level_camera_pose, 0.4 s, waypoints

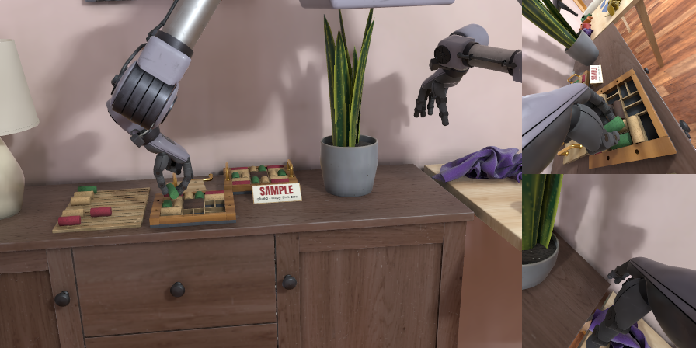R 434 313 1485, -1 100 0, -28 0 96, 96, tips 15 -12 123, 26 105 124, 5 106 125, -16 106 122, -40 102 103. L -224 429 1307, -12 99 9, -93 -8 -35, 17, tips 15 -30 124, 22 -63 125, 5 -62 125, -12 -43 56, -28 -40 51. Base. Camera 499, -1 29 96, 100 3 0
R608578621499600500472500596096t500500500i500500500m500500500r500500500l500500500 L444607577488599509407492465017t500500500i500500500m500500500r500500500l500500500 B500500500

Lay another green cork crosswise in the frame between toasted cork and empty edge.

R608578621498600500472500596096 L453613569488599511401490488003t501490498i500505498m500505498
